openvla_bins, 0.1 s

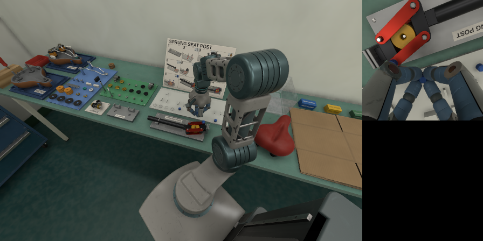R 90 -43 792, 0 61 80, -13 -79 60, 11, tips 0 -14 157, 15 0 157, 0 16 157, -15 0 157. Camera 1462, 0 -61 -79

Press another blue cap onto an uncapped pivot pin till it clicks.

119 139 118 128 128 128 0 128 128 128 128 128 128 128 128 128 128 128 128
